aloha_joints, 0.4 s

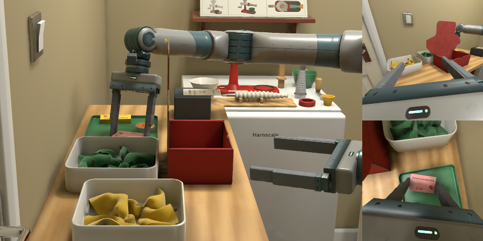R joints 86 45 -75 67 -86 82 -35, 775 -352 22, 20 30 -93, 83 -56 0, 84. L joints 49 67 -53 128 35 -16 -132, 632 186 140, 71 -70 -7, -69 -71 11, 128. Torso joints 613. Base. Camera 1123 1145 544, -30 -91 -30, -95 31 1
[0.854, 1.166, -0.922, 2.235, 0.606, -0.281, -2.302, 1.00, 1.493, 0.779, -1.314, 1.162, -1.493, 1.429, -0.606, 0.65, 0.613, 0.000, 0.000, 0.000]

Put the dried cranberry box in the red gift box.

[0.852, 1.166, -0.921, 2.236, 0.604, -0.280, -2.302, 1.00, 1.521, 0.780, -1.323, 1.160, -1.480, 1.446, -0.603, 0.63, 0.613, 0.000, 0.000, 0.000]
